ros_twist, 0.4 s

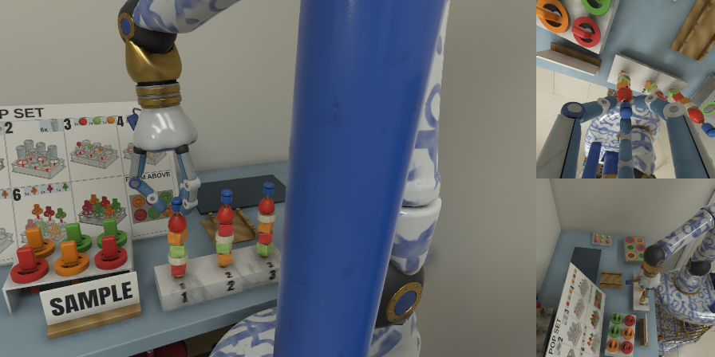R 328 152 177, -10 -7 -99, -16 -98 9, 30, tips 0 -23 146, 20 11 147, -20 12 147. Base. Camera -178 248 438, 82 -41 -40, -43 -90 5

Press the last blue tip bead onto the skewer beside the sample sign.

twist: {linear: {x: -0.007, y: 0.018, z: 0.142}, angular: {x: 0.00, y: 0.00, z: 0.00}}
gripper: {position: 0.048}
thumb: {thumb_x: 0.000, thumb_y: -0.029, thumb_z: -0.001}
index: {index_x: 0.025, index_y: 0.012, index_z: 0.000}
middle: {middle_x: -0.021, middle_y: 0.012, middle_z: -0.001}
cmd_vel: {linear: {x: 0.000, y: 0.000}, angular: {z: 0.000}}
